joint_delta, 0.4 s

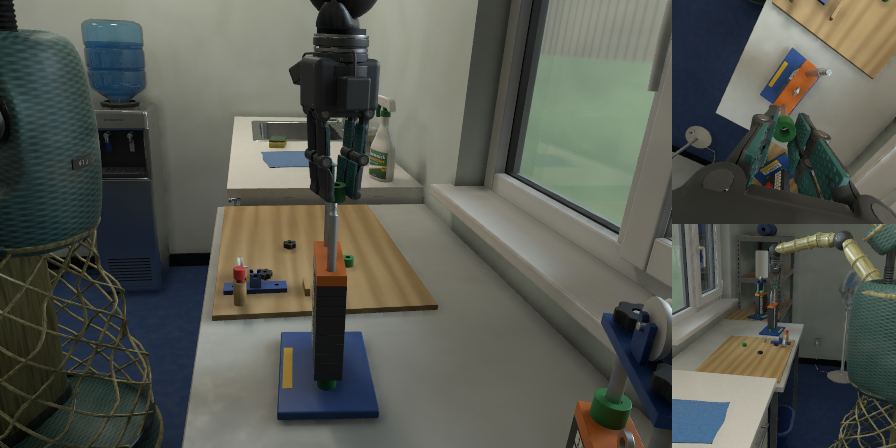R joints 136 20 14 63 -24 -76 53, 913 -381 323, 0 0 -100, 77 64 0, 23. Torso joints 619. Base. Camera 1065 -972 494, -23 91 -35, 97 26 4

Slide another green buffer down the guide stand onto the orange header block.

R496501498507500512501491 B500500500
